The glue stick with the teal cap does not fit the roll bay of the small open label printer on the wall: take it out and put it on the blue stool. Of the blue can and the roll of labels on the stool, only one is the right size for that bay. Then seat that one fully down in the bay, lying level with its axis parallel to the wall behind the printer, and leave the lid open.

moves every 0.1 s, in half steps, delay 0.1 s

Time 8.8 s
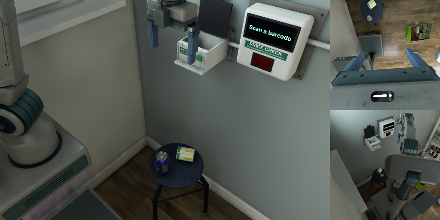C541 R501581400500600500574500433110e414524391

hold
R502502509
R502504522502500499493
R507508543503500497500
R510512565503500497491
R512518586505500496500
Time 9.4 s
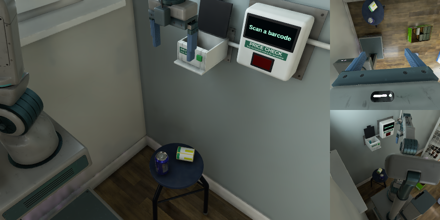C541 R503583410501600501574500433096e415525392

R515520599506500495494
R516520607506500495500
R518522610506500495493
R517522608506500495500
R517520608506500495494
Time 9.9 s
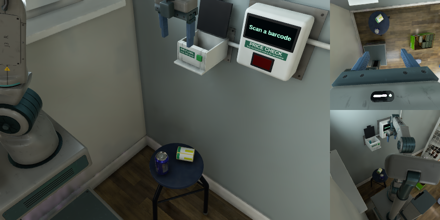C541 R507588435505600506574500432083e422527397

R516520607506500495500
R517522608508500494493
R517522608506500492500
R517520608505500493495
R517520608506502495500
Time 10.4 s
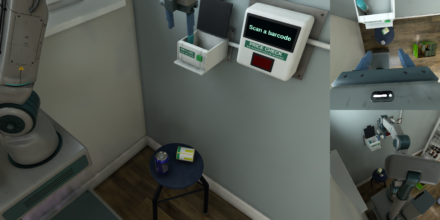C541 R511594466511599511574499432065e432532407

R519522607506500495493
R522526604508500494500
R525534602508500494494
R529540591506500495500
R530542577506500495500e543546542
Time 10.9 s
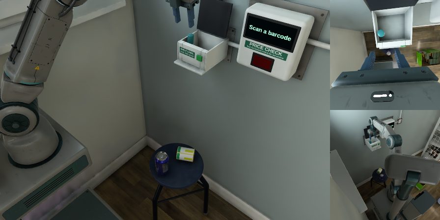C541 R517601489515598516573500432052e443542420

R529538557506500495500
R524530535
R514516517503500497500
R504506507502500499497
hold
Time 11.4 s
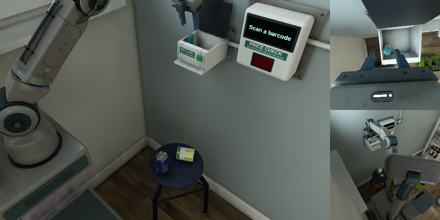C541 R522608498517597519573500432050e449549425

hold
hold
hold
R503512495
R506524492500500500495
R508536494
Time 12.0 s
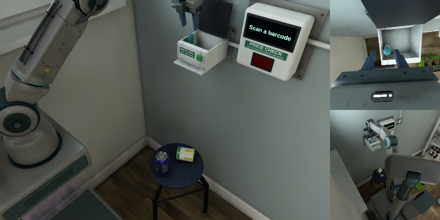C541 R522610498517597519573500432044e449549425

R503538497500500500495
R502538499
R499532498
R499518498
R500506500
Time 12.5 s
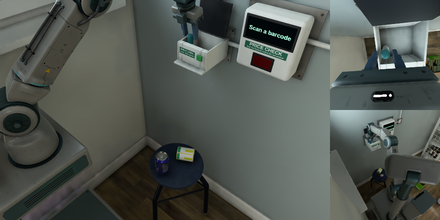C541 R522618497517597519573500432039e450550425

hold
R500500500500502500495
hold
R500498500500500500495
R500500500500498500495
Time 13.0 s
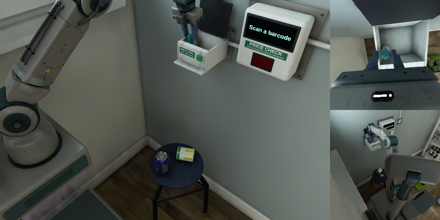C541 R523618497518597519573500431032e450550425

R500500500500500500495
R500500500500500500495
R500498500500500500495
R500500500500500500495
hold
R500500500500500500495
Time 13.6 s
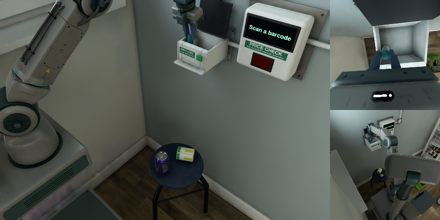C541 R523618497517597519573500432023e450550425

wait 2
R500486500
R500468500
R500444500
R502428499
R502410499
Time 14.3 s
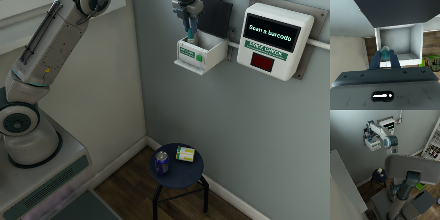C541 R523608497518597519573500432023e449549425

R496400493
R479410471
R461430444
R445462421
R437492412
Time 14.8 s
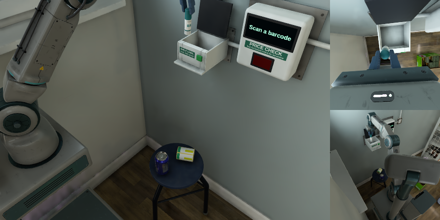C541 R516589487518597519573500432023e440539417

R439524411
R447546414500498500500
R463570427500492500500
R480590444498488501500
R496604464498486501500
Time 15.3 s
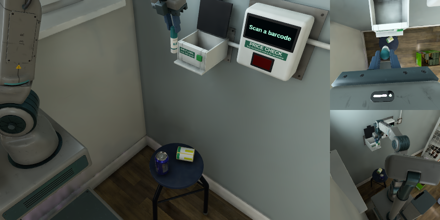C541 R504602467517596520576500435023e425529404

R506612476498486501500e534512490
R513612481500488500500
R516612484500488500500
R516612484500488500500
R514612486500488500500
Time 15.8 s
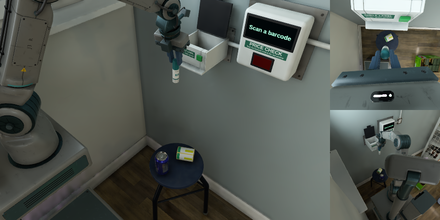C541 R507632462514597521583500445023e436534403

R516610484500488500500
R514610483500488500500
R513610481500488500500
R509610480502488499500
R509610480502488499500
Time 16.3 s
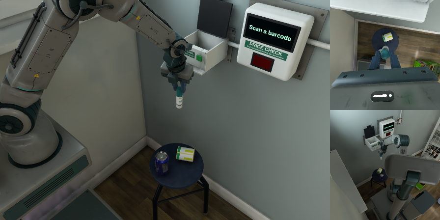C541 R511663457511597523589500455023e452545404

R508610478500488500500
R508612475499488498500
R507610474499488498500
R503610472500488500500
R503608472500488500500
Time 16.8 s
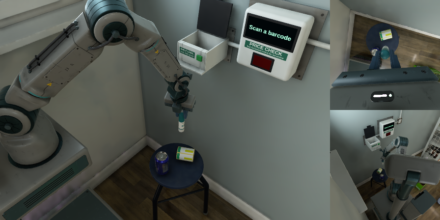C541 R512690452509597524593500464023e468562403

R503608469500488500500
R501608470500486500500
R500610472500486500500
R500610474502488499500
R499612480502492499500
